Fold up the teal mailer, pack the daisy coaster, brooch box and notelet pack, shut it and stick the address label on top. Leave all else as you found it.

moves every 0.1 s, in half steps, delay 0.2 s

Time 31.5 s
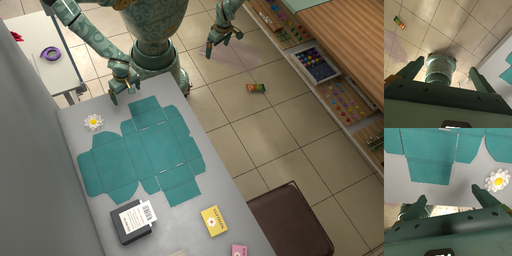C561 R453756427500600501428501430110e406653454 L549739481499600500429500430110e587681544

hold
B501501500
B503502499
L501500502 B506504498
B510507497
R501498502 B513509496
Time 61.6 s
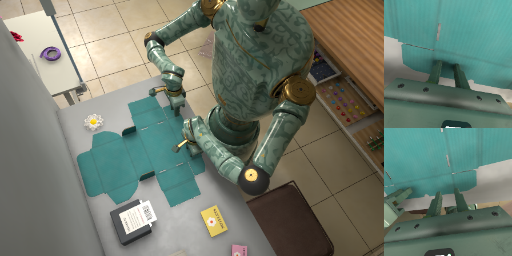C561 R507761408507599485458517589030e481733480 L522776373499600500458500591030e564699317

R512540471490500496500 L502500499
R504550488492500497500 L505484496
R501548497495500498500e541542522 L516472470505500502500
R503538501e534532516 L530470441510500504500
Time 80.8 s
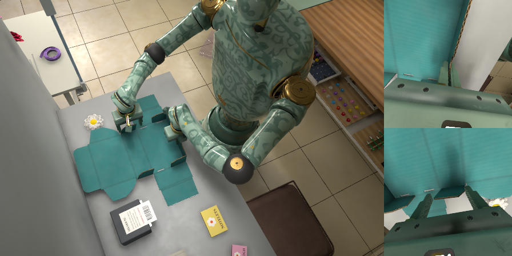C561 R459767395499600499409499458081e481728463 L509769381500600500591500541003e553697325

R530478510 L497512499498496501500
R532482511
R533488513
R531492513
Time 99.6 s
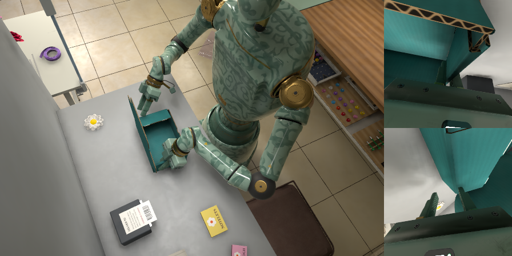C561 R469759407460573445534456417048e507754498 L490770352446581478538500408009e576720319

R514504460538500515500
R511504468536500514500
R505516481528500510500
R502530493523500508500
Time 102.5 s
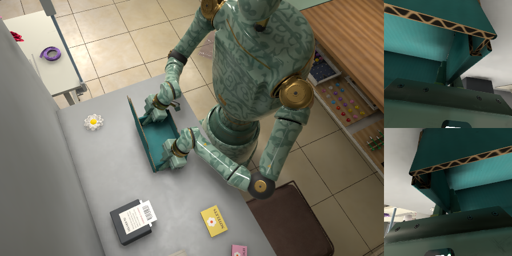C561 R472771402449583478539500408010e506754480 L491771352448583479539501408010e576720319

hold
hold
hold
hold
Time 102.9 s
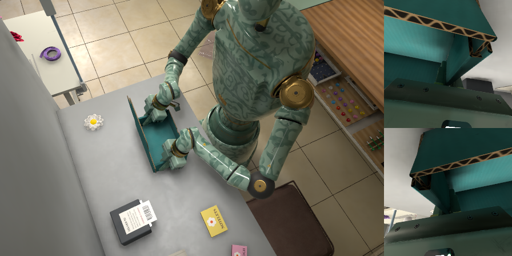C561 R472772402450584478539499408010e506754480 L491772352449583479539501408010e575720319

hold
hold
hold
hold
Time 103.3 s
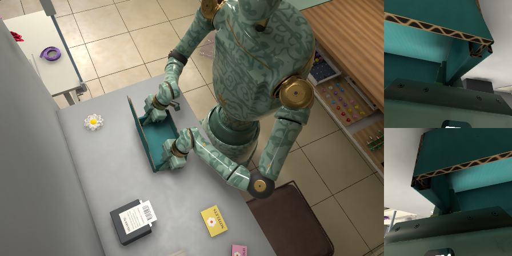C561 R472772402451585478539499408010e506754480 L491772352449584479539500408010e575720320

R492516497 L496518501
R493508492498498512500 L498510501496498506500
R493506477497492510500 L509508490496492506500
R494506457496484510500 L523508476496484506500
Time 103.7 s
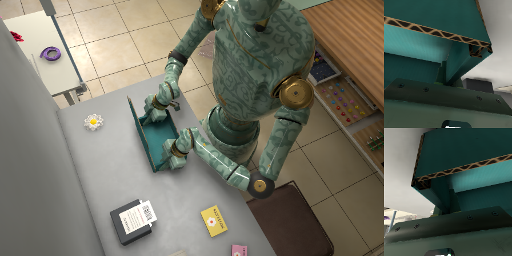C561 R472772402451585479539499408010e506754480 L491772352449584479539500408010e576720319

R499506442495480509500 L535508464496480506500
R502508430495478509500 L541508458496478506500
R505508425495476509500 L544508454495478504500e536496488
R505508425494478507500 L543508457495478504500
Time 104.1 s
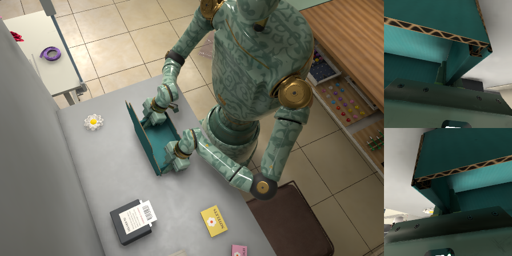C561 R471772394453584473550500414010e501750476 L496771347452583472550501414010e581720317

R506508433494480507500 L537508464495480504500
R506510444494484507500 L529510471495484504500
R503514464 L517514483495492504500
R502518482494498507500 L506518493
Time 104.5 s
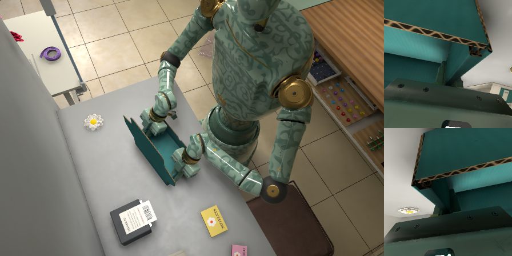C561 R472772381458584465564500424010e497746469 L505771339457583465564500423009e587719315

hold
hold
R497520493495500509523 L500522500493500503523
R493524494497500510500 L498524501490500502500
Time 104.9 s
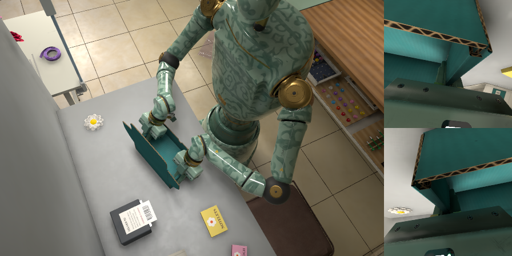C561 R473772378460584464567500425010e497745468 L507772338459584464566500425009e588718315

R490524497504500516500 L501524497483500496500
R487522501509500522500 L504522494477500492500
R488522498506502519500 L502522495479498495500
R492518497 L499516498486498503500
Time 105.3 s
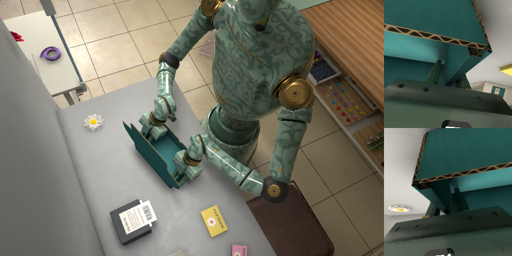C561 R472772379456584468568508427033e497745466 L507772337464584460565492425033e585719316

R496490491486504501500 L495490504501498514500
R499464487476504492500 L492464507509498522500
R501464491481502495500 L493460505504498520500
R502480499
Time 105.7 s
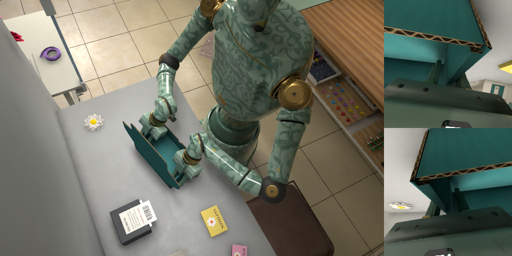C561 R472769378458583465567502426033e496745466 L507769338460584462566497425033e586718315

R500496500e505504502
hold
hold
hold
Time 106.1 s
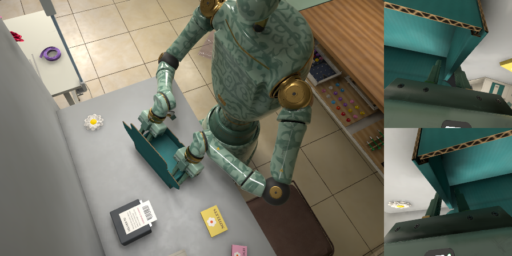C561 R472767377458582462567500426033e496745467 L506766338457582462566500425033e587718314

hold
R503502501
R503504503
hold
hold
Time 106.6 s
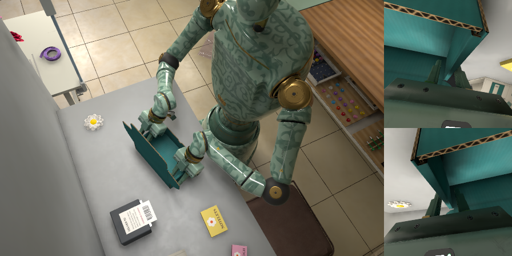C561 R472767378458582462567500426033e497745467 L506766338457582461566500425033e587718314

hold
R512464515500500500540 L514466507502500499540
R518430534500500500540 L529432514503494501540
R503428568501500497540 L539434502504472511530
